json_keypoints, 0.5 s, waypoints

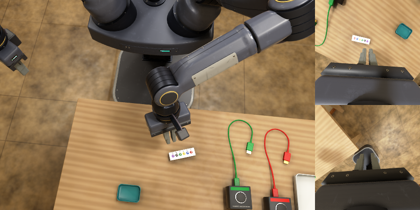R 400 -320 1033, 0 0 -100, -51 -86 0, 20. L 526 105 916, 29 14 -95, 43 -90 0, 7. Camera 709 87 1672, -35 -4 -94, -10 99 0
{"right": {"points": [400.1, -320.1, 1153.0, 410.7, -302.7, 1033.0, 390.1, -337.5, 1033.0]}, "left": {"points": [490.7, 88.9, 1029.4, 531.8, 93.0, 915.9, 520.0, 117.8, 915.8]}}

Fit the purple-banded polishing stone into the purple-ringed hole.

{"right": {"points": [400.2, -320.1, 1152.8, 410.7, -302.8, 1032.8, 390.1, -337.5, 1032.8]}, "left": {"points": [486.9, 86.6, 1047.8, 529.6, 77.7, 932.9, 506.6, 125.9, 933.0]}}
